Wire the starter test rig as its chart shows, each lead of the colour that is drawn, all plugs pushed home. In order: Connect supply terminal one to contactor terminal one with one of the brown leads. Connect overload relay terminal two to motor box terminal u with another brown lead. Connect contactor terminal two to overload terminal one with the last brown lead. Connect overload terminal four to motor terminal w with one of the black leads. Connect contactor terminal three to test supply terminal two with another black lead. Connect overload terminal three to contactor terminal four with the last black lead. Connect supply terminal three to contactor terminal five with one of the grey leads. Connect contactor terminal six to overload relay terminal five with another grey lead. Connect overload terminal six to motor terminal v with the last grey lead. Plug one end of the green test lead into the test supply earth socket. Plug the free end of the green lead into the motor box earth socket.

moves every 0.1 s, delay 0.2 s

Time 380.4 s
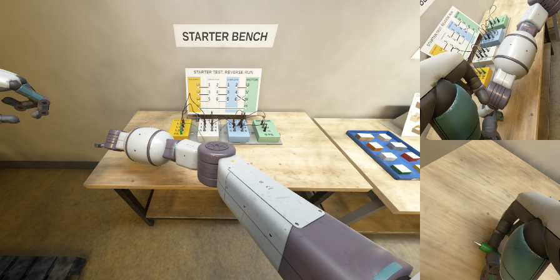C543 R394655389494600500501500600000t524543632i527570634m508554588e503585318 L373554331500600500417500444011t524465633i526420635m509446592e325534217 E500543

R501490500500499499500t502510496i502490496m500500496
R507479500501498498500t502511496m500500496
R516471500502497496500i501490495
R529467501504496494500t503512495i502489495m500501498e532485519 L509503504501500501500
R537464501505495493500e540482521 L524510511503501502500
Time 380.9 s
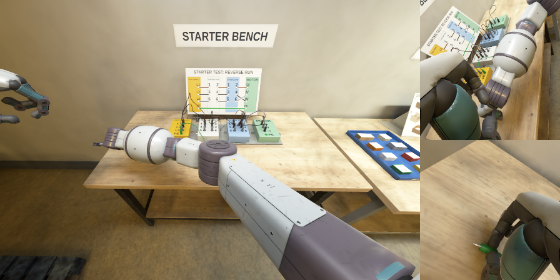C543 R395651388496600500500500600000t523544632i528569634m508554582e505584319 L373554331500600500417500444011t524465633i526420635m509446592e325534217 E500543

R546467501505494492500i502489494m500502498e546482521 L539517518505502502500
R552475502504493491500e550484519 L547520522507503502500
R556484502504493490500e552487516 L551521524508503503500
R557490501504493491500e553489513 L552521524508503503500
R557492501504494491500e553489510 L552520524508503502500
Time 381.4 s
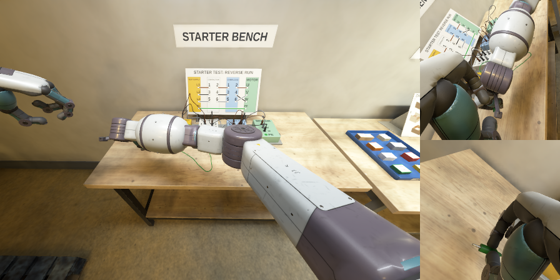C543 R415635389507599510490491599000t523545632i528569635m508556579e526577329 L386560338497600506416501445011t524465633i526420635m509446592e325536223 E500543

R558493501504494491500e553488507 L552520523508504502500
R559494501504494491500e552487505 L551521523508503502500
R559493501505493491500e553486502 L551521524508503503500
R559494501505493491500e552485500 L552521524508503503500
R558494501504494491500e551485498 L552521524508503503500
